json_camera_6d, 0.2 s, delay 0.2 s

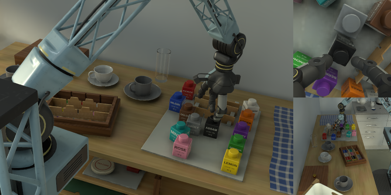R 250 51 1360, -7 84 53, -10 -54 84, 33, tips 0 -29 176, 30 109 169, 0 27 178, -30 109 169. Base. Camera 849, 7 -85 -53
{"arm": {"position": [0.250, 0.051, 1.360], "rotation": [-0.992, -0.005, -0.123, -0.101, -0.536, 0.838], "gripper": 0.033, "thumb": [0.000, -0.029, 0.176], "index": [0.030, 0.109, 0.169], "middle": [0.000, 0.027, 0.178], "ring": [-0.030, 0.109, 0.169]}, "base": [0.000, 0.000, 0.000]}

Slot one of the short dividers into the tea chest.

{"arm": {"position": [0.260, 0.005, 1.396], "rotation": [-0.966, -0.190, 0.175, 0.253, -0.573, 0.780], "gripper": 0.024, "thumb": [0.000, -0.029, 0.176], "index": [0.030, 0.124, 0.157], "middle": [0.000, 0.018, 0.178], "ring": [-0.030, 0.124, 0.157]}, "base": [0.000, 0.000, 0.000]}
